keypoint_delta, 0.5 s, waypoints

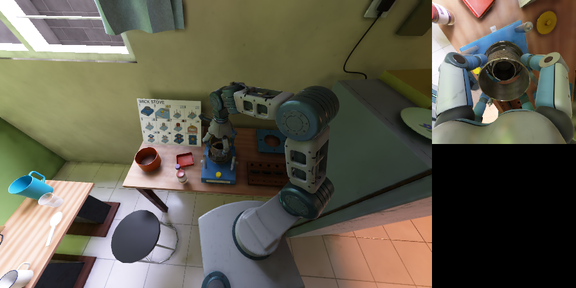R 21 583 457, 0 100 0, 94 0 33, 94, tips 0 -56 157, 57 0 158, 0 57 157, -56 0 158. Base. Head -11 52. Camera 770, 0 79 61, 100 0 0

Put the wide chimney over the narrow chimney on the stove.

R500541500513501506485501496t500514498i476501496m499476496r523501496 B500500500 E501500
